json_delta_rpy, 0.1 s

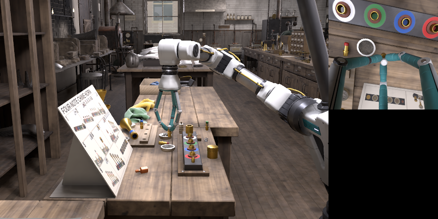R 614 -187 107, 1 0 -100, 43 90 1, 8, tips 0 -9 199, 10 6 199, -9 6 199. Base. Camera 728 1133 471, -7 -97 -22, -100 7 -1

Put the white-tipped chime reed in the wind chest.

{"arm": {"position": {"x": -15.7, "y": -17.1, "z": 3.6}, "rotation": {"roll": -0.1, "pitch": 0.0, "yaw": -0.8}, "grip": 0.00}}
